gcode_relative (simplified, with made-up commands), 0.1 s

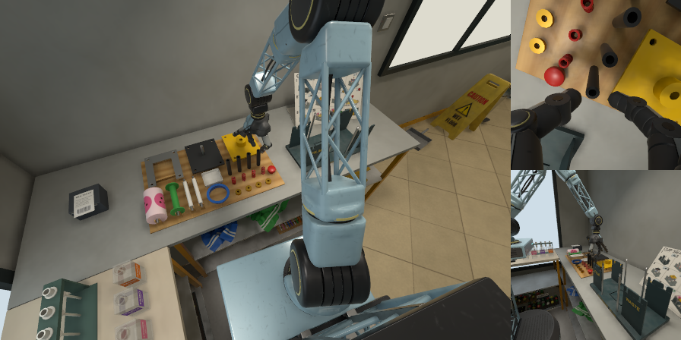R 664 -60 150, -1 0 -100, 90 45 0, 33, tips 0 -29 176, 30 125 157, 0 27 178, -30 125 157. Base. Head -19 53. Camera 10 179 887, 57 -20 -80, -33 -94 0

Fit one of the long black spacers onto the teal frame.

G91 G1 X-1.2 Y-0.7 Z-4.1 A0.0 B0.0 C0.0 S32.7
